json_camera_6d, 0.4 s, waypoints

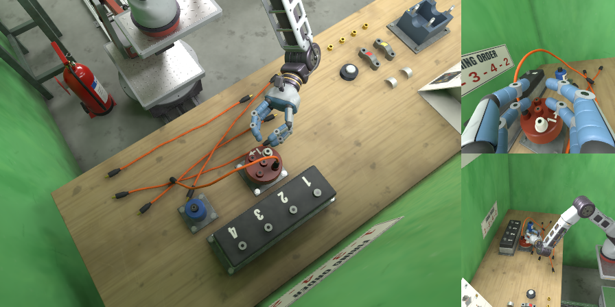R 92 -45 825, -43 89 -17, -85 -33 40, 25, tips 18 -21 147, 18 20 147, -18 20 147, -18 -20 147. Base. Camera 926, -2 -34 -94
{"arm": {"position": [0.092, -0.045, 0.825], "rotation": [-0.298, -0.317, -0.900, -0.854, -0.333, 0.400], "gripper": 0.025, "thumb": [0.018, -0.021, 0.147], "index": [0.018, 0.020, 0.147], "middle": [-0.018, 0.020, 0.147], "ring": [-0.018, -0.020, 0.147]}, "base": [0.000, 0.000, 0.000]}

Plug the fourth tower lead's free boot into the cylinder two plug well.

{"arm": {"position": [-0.004, -0.078, 0.853], "rotation": [-0.649, -0.422, -0.633, -0.322, -0.601, 0.731], "gripper": 0.028, "thumb": [0.018, -0.021, 0.147], "index": [0.018, 0.021, 0.147], "middle": [-0.018, 0.022, 0.147], "ring": [-0.018, -0.021, 0.147]}, "base": [0.000, 0.000, 0.000]}
